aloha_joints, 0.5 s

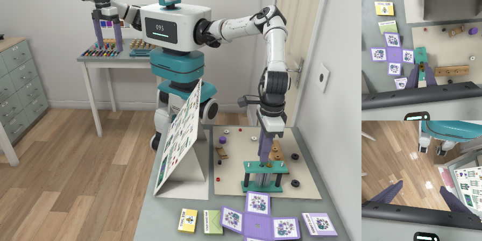R joints 128 34 -92 107 -54 99 -105, 355 -117 1167, 0 0 -100, 0 100 0, 128. L joints -31 116 -5 64 -50 70 -78, 381 667 958, 0 0 -100, -77 -64 0, 18. Torso joints 380. Base. Camera 1054 912 1539, -63 -56 -55, -65 76 -3
[-0.535, 2.028, -0.095, 1.109, -0.877, 1.214, -1.364, 0.14, 2.228, 0.593, -1.606, 1.863, -0.949, 1.723, -1.832, 1.00, 0.380, 0.000, 0.000, 0.000]

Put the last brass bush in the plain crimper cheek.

[-0.599, 2.012, -0.067, 1.107, -0.875, 1.171, -1.365, 0.07, 2.228, 0.593, -1.606, 1.863, -0.949, 1.723, -1.832, 1.00, 0.380, 0.000, 0.000, 0.000]
